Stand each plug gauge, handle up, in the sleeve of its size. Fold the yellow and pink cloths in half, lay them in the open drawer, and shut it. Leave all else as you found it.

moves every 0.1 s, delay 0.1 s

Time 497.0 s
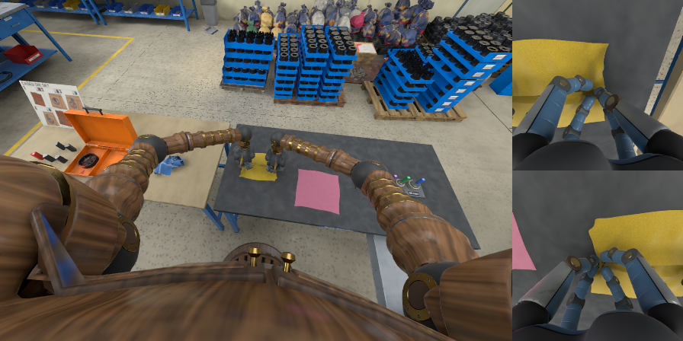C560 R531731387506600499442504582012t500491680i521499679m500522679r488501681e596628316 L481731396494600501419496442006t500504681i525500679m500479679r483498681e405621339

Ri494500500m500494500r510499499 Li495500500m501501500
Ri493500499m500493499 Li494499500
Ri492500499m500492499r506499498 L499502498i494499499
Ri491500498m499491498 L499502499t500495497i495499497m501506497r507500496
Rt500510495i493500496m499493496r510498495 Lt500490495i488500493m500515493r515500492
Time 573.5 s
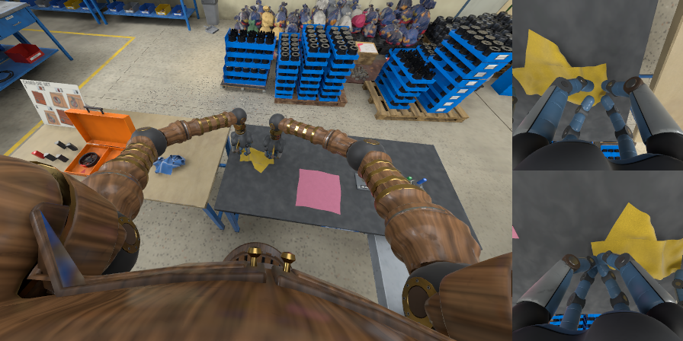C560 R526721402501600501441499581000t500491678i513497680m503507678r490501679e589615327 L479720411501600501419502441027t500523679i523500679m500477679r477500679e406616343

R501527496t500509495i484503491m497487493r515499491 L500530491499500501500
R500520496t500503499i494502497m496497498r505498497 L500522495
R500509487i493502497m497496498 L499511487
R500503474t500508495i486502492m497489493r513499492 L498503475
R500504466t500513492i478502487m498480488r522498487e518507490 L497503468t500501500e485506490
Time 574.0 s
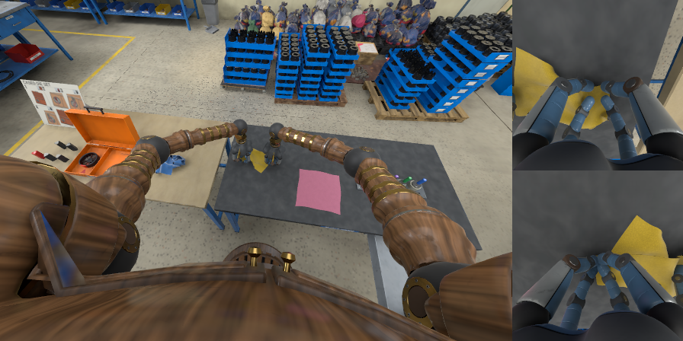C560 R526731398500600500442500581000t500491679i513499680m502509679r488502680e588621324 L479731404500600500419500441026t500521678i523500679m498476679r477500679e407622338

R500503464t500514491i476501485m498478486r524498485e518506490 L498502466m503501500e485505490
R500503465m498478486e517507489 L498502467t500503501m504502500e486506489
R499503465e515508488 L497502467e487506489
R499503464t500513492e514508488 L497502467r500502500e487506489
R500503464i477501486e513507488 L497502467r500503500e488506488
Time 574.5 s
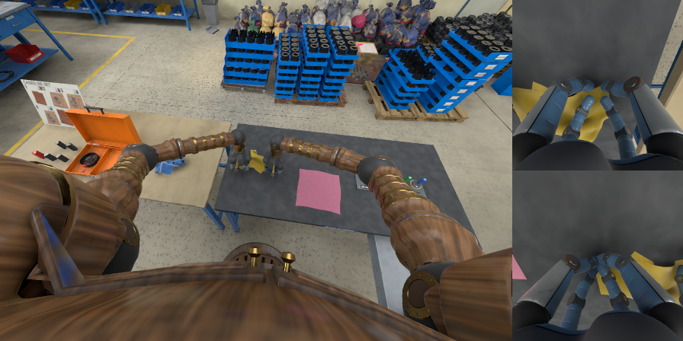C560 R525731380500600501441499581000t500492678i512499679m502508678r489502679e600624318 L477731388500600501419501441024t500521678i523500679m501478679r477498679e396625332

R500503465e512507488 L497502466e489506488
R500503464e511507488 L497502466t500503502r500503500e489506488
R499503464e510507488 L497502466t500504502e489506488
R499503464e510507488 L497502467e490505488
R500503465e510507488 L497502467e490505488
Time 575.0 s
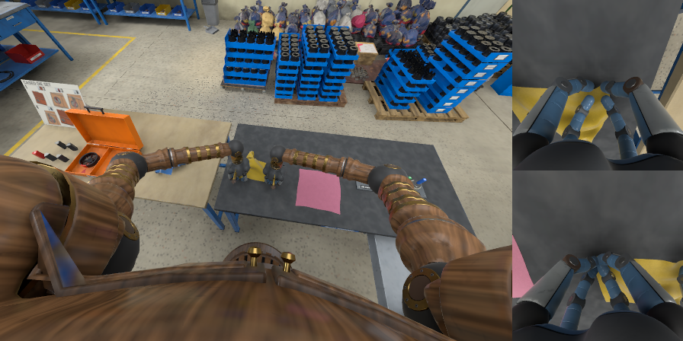C560 R525731361500600501441499581000t500492678i512499679m502508678r489502679e610627310 L475731370500600501419501441023t500521678i523500678m501478679r477500679e386628324

R500503465e509507489 L497502467t500505502m500499500e490505488
R499503464e508506489 L497502466t500505503e491505488
R499503464e508506488 L497502466t500506503r501501500
R499503464e507507488 L497502466
R500503464e507507489 L497502467
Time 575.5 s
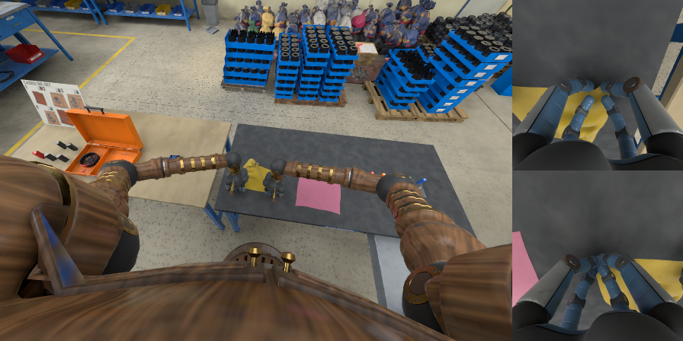C560 R525731346500600501442499581000t500492678i512499679m502508678r489502679e615630304 L473731355500600501419501441024t500521678i523500678m501477679r477501679e381629318

R500503464e507506489 L497502467t500507503m499500500
R500503464e506506489 L497502466
R500503464e506506489 L497502466
R500503465e505506489 L497502467t500508503m500501500
R500503468e504505490 L497502470
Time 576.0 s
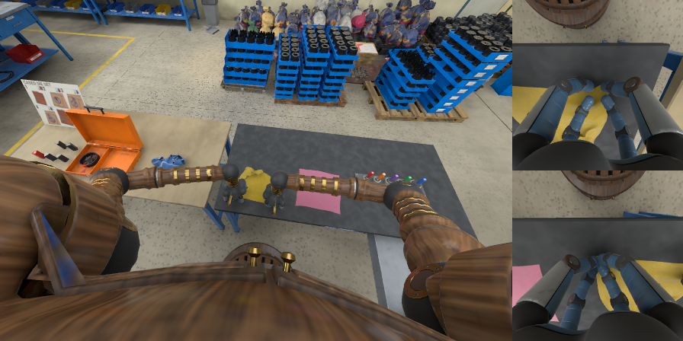C560 R524731329500600501442499581000t500492678i512499679m502508679r489502679e619632298 L471731338500600501419501441025t500521678i523500678m500476679r478501679e376631311

R500501473 L498500475r500499500
R501491484 L498491486
R502479497 L499479497t500506503m499501500
R504470512 L501470512t500497499
R506469525 L502469524t500495498
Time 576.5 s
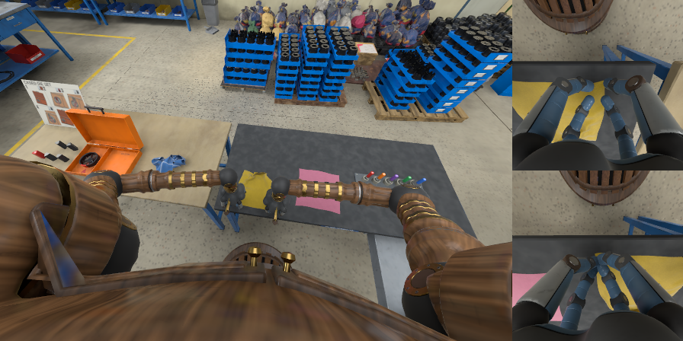C560 R525723323500600501441500581000t500492678i512498680m502508678r489502679e623631297 L471723333500600500419500441032t500529681i523500678m500477679r478500679e372628310

R509474535e503481516 L502474534t500494498
R510479541t500511494i480502488m498482489r520498488e501481517 L502479540
R510481544t500505497i490502494m499492495r510498494e500483516 L502481543t500498499
R510482543t500502499i494502497m499496498r506498497e498484515 L502481543
R510482539t500502499i494503497r506497497e498485514 L502482539
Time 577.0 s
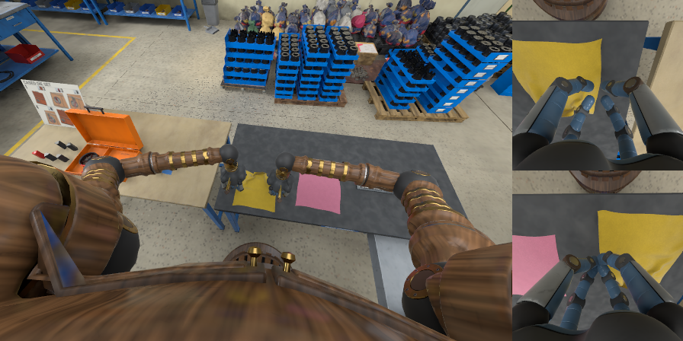C560 R529712343500600500441501581000t500491678i513498680m502509679r489502680e624623303 L471712353500600499419500441025t500523679i523500678m500478679r478500679e374623318

R509484535e498486512 L501483535
R507488528r506497496 L501487527
R505491520i494502496m498495497 L501491519
R503495509r506498496 L501496509
L501498502
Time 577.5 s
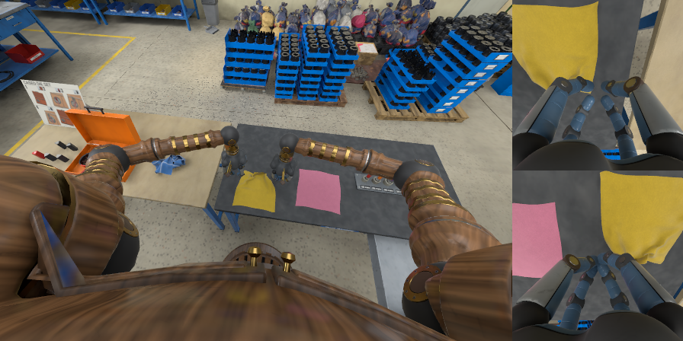C560 R533705359500600500441501581000t500490679i514499680m502509679r488501680e623616308 L472705369500600499419500441025t500522679i523500678m500478679r478500679e378618325

Rt500502498
R500499499 L500499498
hold
Rm499496498
Rr506498497 L500500499
R501500499
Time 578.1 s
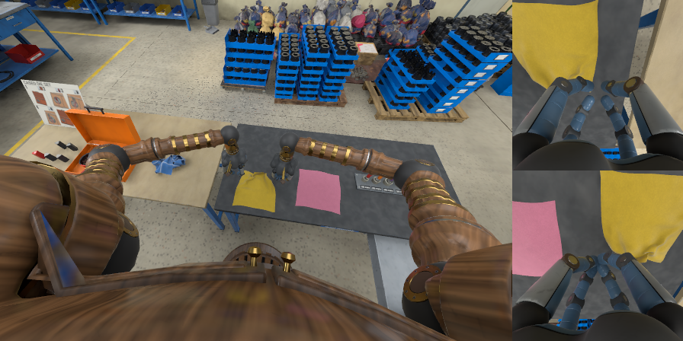C560 R533705359500600500441500581000t500490678i514499680m502509679r488501680e623616309 L472705369500600500419500441025t500522679i523500678m500478679r478500679e378618325

hold
R500500499i494501497
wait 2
R494506495t500502500i496501499m498499500r504498499 L501507495t500495500i496500500m500505500r505500500
R487514491 L503516491
R482521488 L504523488i496500500m500506500r505500500
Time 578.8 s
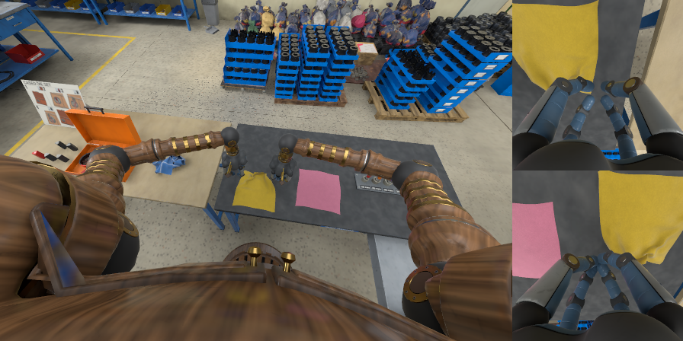C560 R531708358500600500441500581000t500490679i514498680m501509679r487501680e622617309 L472708367500600500419500441021t500520679i522500679m500479679r479500679e378618325

R479525487t500503499i494501498 L504527485t500495500i495500500m500506499r506500499e506512496
R477528486t500500498i497501497m499499498r503498497e481516502 L504530486t500496500m500506499r505500499
R479530486t500502498i494501496m499496497r506498496e481515501 L504532488t500495500i495500500m500506500r505500500
R486530490e484515498 L503530492t500495500i495500500m500505500r504500500
R494528495e489513496 L502525496t500495500i495500500m500505500r504500500
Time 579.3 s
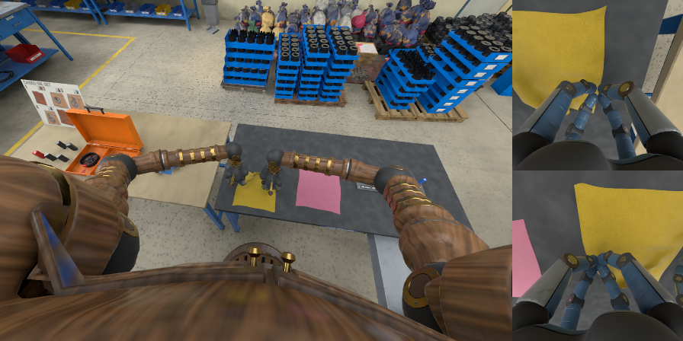C560 R520723351501600500441501581000t500489678i514499680m501510678r488500680e612626310 L474724361500600500419500441006t500513679i516500679m500487679r486500679e382626322

R498522498e493510497 L501518497t500495500i495500500m500506500r506500500
R499516497e495507497 L499512497t500494499i494500499m500506499
R493508491t500510494i484501490m499485491r517498490 L492506491t500493499i493500499m500509500r508500500
R485504482t500518489i473501482m499475483r528499482 L484505482t500492500i491500500m500503498r509500500
R479504476t500521487i468501478m499470479r533499477 L478507476t500491499i491501500r511501498
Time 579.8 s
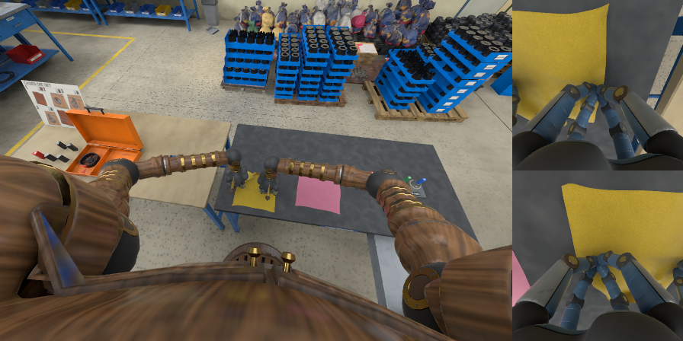C560 R515731349501600501442500581000t500491677i512499678m501508678r488500679e606631308 L472730359501600501419502441008t500510682i512499682m497482686r489499683e379629318

R477504475m499471479 L475510474t500492498i489501498
R477503475 L473510474t500485492i482502489m505533487r519502490
R476503474e488508500 L473510474t500477487i470502480m505547479r531502482
R477504475r532499478 L473510473t500471482i462503472m504557469r540503473
R478503475i469501479m499470479r533499478 L474510474i464505474
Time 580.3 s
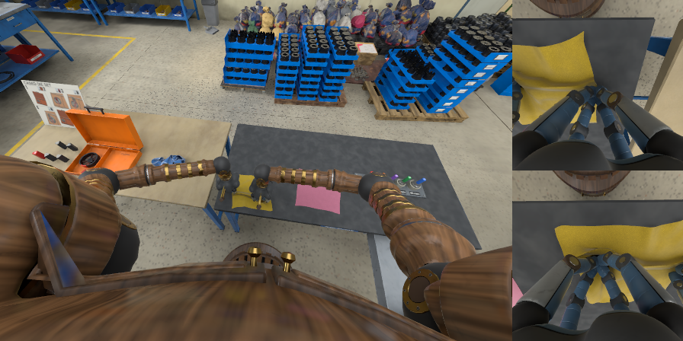C560 R506731339501600501442500581000t500492677i512499678m501508678r489501679e602635308 L462730349503600503419505441005t500506681i508494682m496481687r492495683e369627309

R477503474 L475509475m504550469
R478504475 L474508474
R479504476 L476509475
R482502478 L479507479
R488492486e495500503 L485498485
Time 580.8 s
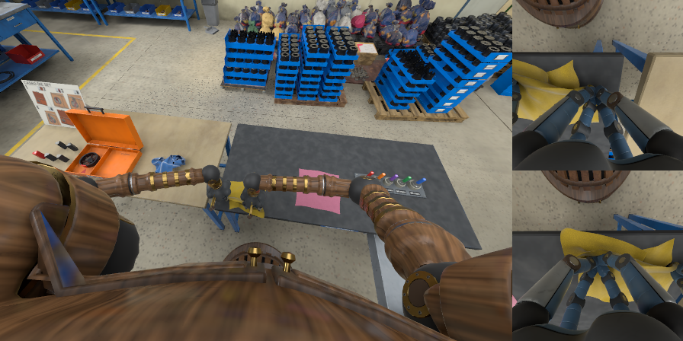C560 R496731328501600501442500581000t500492678i512499679m501508678r489501679e595639307 L452730338503600503419504441002t500506681i508494681m496483686r492496683e360624299

R497480496 L492486494
R507470512 L502474509m502547470
R515469523i468501478 L507468520
R520474532 L511472529
R522480537e513480510 L512479536e513490529
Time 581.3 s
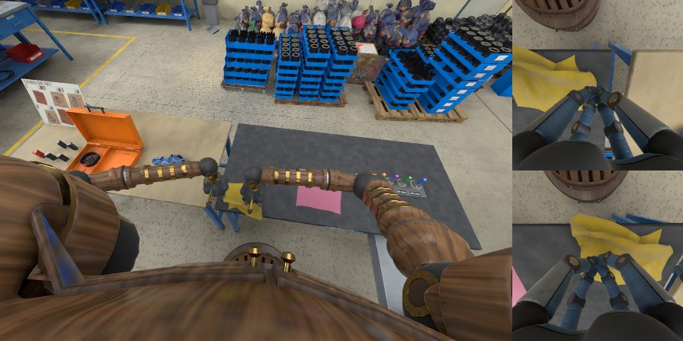C560 R498718332500600500441500581000t500492678i512499679m501507678r489501680e598635310 L451719341501600500419501441001t500506682i508495681m498485685r492497683e359618302

R522483538e512480511 L512482539t500499498i498504498m502510495r503503497
R521483538e511482509 L511482538t500501497i499504497m503508493r501502496
R521484536t500515491i475501484m499478485r525499483e509484508 L510483534i499503497
R519485532t500508495i485502491m500487492r516499490e507485507 L510485531m502507494
R515488525t500502498i494502496m500496497r506498496 L508488524t500495496i493500496m501509494r506500496
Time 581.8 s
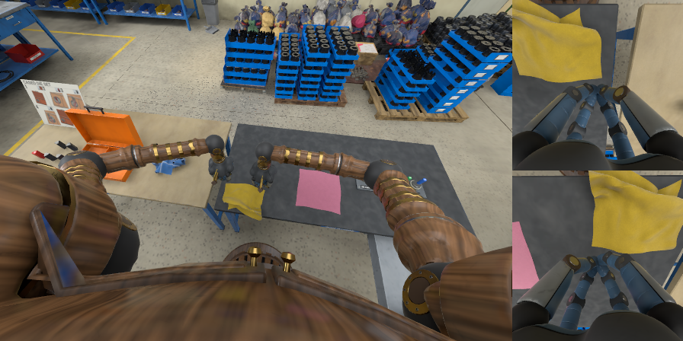C560 R510709353500600500441500581000t500492678i512499679m501508678r489501680e605625314 L457709362500600499419500441004t500510681i511498681m500486683r489498681e366614316

R511491517t500501499i495502497m501497498r505498497 L506491516t500494496i491500495m501511494r508500495
R506496508m500497498 L503496508
R502498501i494501497 Li492501496
hold
Ri494501497
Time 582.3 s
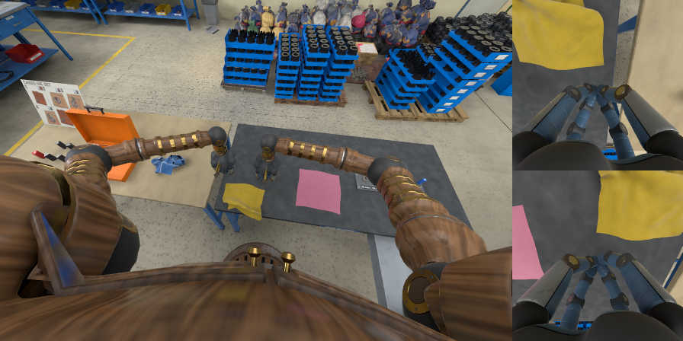C560 R513706360500600500441500581000t500490678i514499680m501509679r488500680e607622316 L459706368500600500419500441004t500510680i510498680m500487682r490498680e369612321

R501500499 Lr507500496
L501499499t500495497
Rt500502498r506499496 Lm500510494
R501500499 Li493501496
Ri495501497 L501499499m500509495
Rr506499497 Lt500495497i493501496
hold
Rm499497498 Lr506500496
R500503496 L500503496
R498510491 L500510491t500496497i494501496m501509495
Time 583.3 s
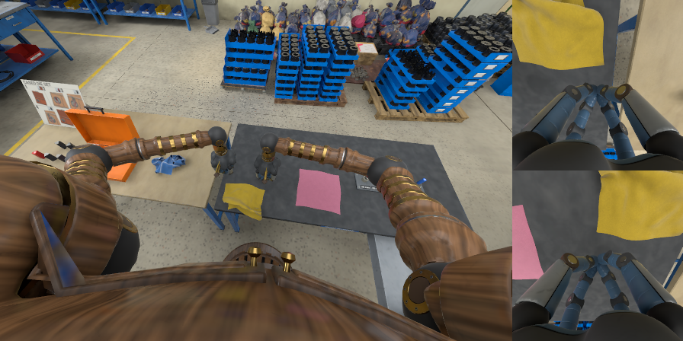C560 R513707360500600500441500581000t500490678i514499679m501509678r487500680e607622316 L459706368500600500419500441004t500510679i510499680m500487681r490498680e369612321

R495517485 L499517487
R493522481 L498522484i494500496r506501496
R492526480e493513494 L498527483i494500497r506501497
R493529482e493513494 L498530484m500508496
R495530486e492513493 L499530488
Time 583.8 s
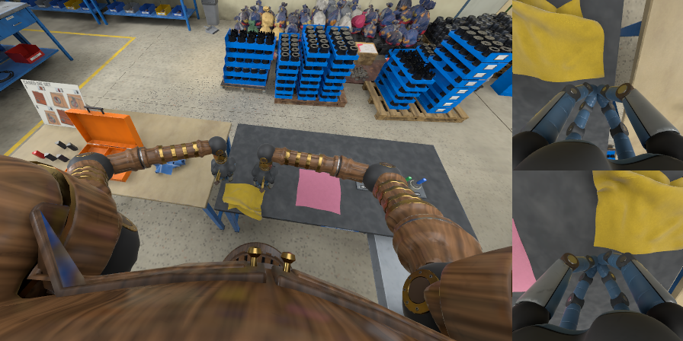C560 R510717352500600500441500581000t500490678i514499679m501509678r487500680e604628313 L458717362500600500419500441004t500511679i511499679m500487681r489499679e369618316

R498528491e493512493 L499527493r506500497
R500523496e494509495 L500522497i494501497
R501517498 L501515499
R503509505 L503509504t500496498
R506504515t500506497i490501494m499492495r511500494 L506504514t500484494i482500491m500521491r520500492
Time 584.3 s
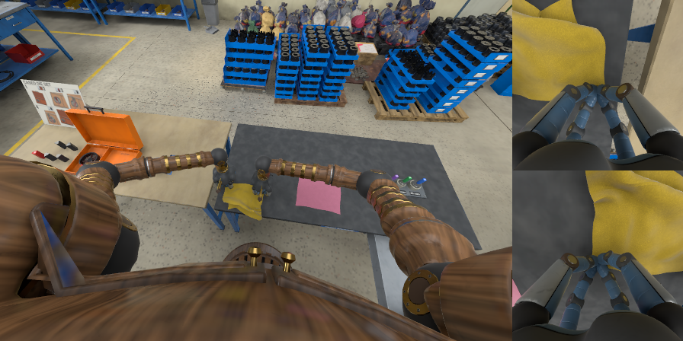C560 R509731349501600500442501581000t500490678i514499679m501509678r488500679e601633310 L457731359500600500419500441003t500511679i511499680m500488680r489499680e371624313

R511504526t500514492i478502487m499481487r522501487 L509503524t500475489i470499482m500532484r532500484
R513504532t500521487i468502478m499471479r531501478 L511504530t500471485i464498477m499537479r537500478e519500520
R514503533 L512505532t500471484m498537477r537499477e519499520
R514503532t500520487 L512505533t500470483i463498475m498537476r537499475
R514503532r530500479e496492509 L512506532
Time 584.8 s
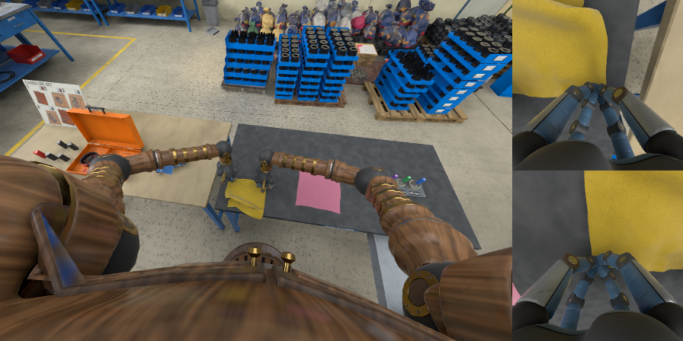C560 R513731362500600499441501581000t500491677i512498678m502507677r490500678e600631314 L462730372500600499419499441000t500511682i511503682m502493682r492501682e379623323

R514503532i469502479e495491509 L511506531t500469482i462497474m498537475r538499474
R514503533m498472480e494493508 L511506531
R514503532t500520487m498471480r531500479e493494508 L512506532m498538474
R514503531e492494508 L512506531t500468481r539499474
R514503532 L512506531i461498473
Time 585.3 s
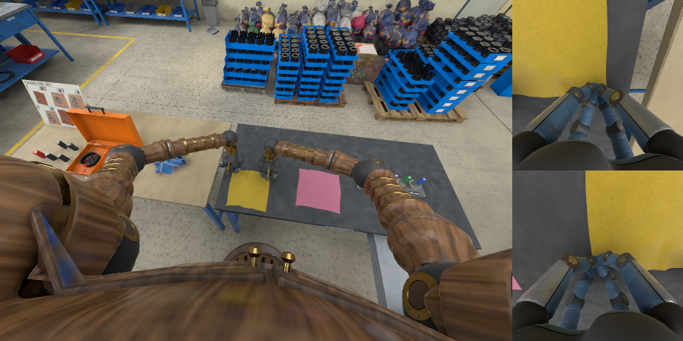C560 R520731380500600499441501581000t500491678i512498679m502507677r490499678e596626320 L468730389499600498419498441000t500510683i511502682m502493682r492501683e392622333

R514503532t500521487 L512506531
R514503532i468503478 L512506531
R514503531r531501478 L512506531m498539474
R514503531 L512506531e527498514
R513503531 L512506531e528497514
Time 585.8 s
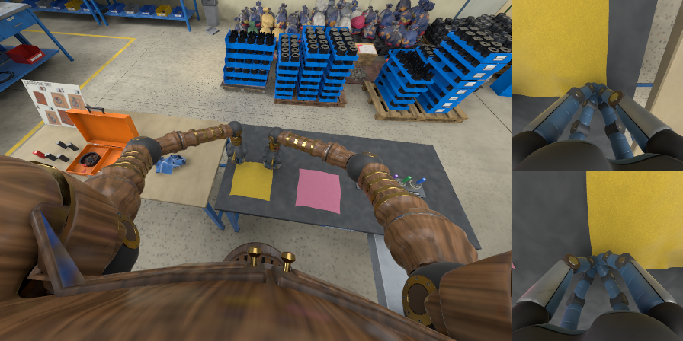C560 R525731394500600499441501581000t500491678i512498679m502507678r490499679e591624323 L473730403499600498419498441000t500510683i511502683m502492683r492500683e402621339

R513503532 L512506531e530498512
R514503532 L512506531
R513503531 L512506531
R512503528 L511506528
R511503525 L510506524
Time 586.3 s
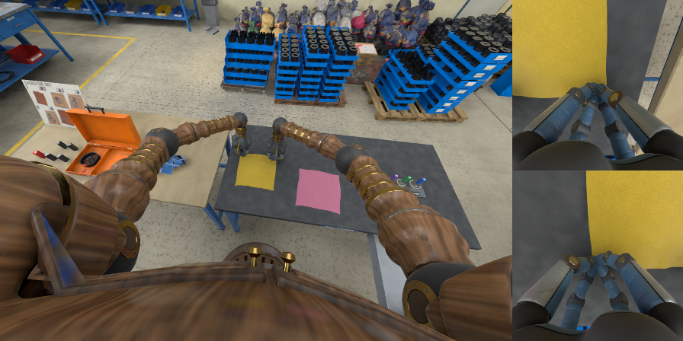C560 R532731412500600499441501581000t500491678i512498679m502507678r490500679e576619329 L479730420499600498419498441000t500510683i511502683m502492683r492500683e421618347

R508497518 L508500518
R505486509e503490505 L504489509
R502476501 L502478502
R500473497 L501473497e489488504
R500480495 L500479496
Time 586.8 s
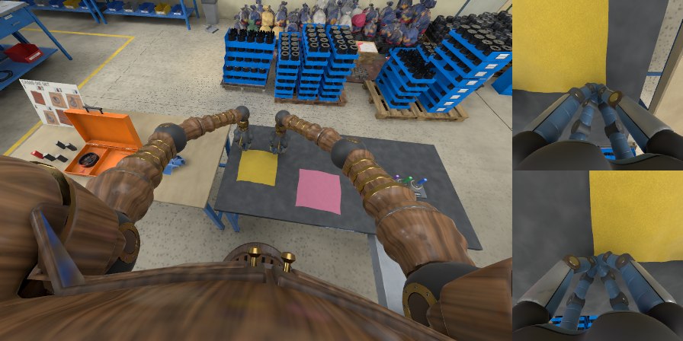C560 R534726416501600500441501581000t500491678i512498679m501507678r490500679e577615329 L481726424500600499419499441000t500509683i511502683m502492683r491500683e422615346

R500490497
L501499499t500496496i495498496m498503496r503500496
Lm498502496
Rt500518489i471502481m499474482r529500481
Rt500512493i481502488m500483489r520501488 Lr505501496
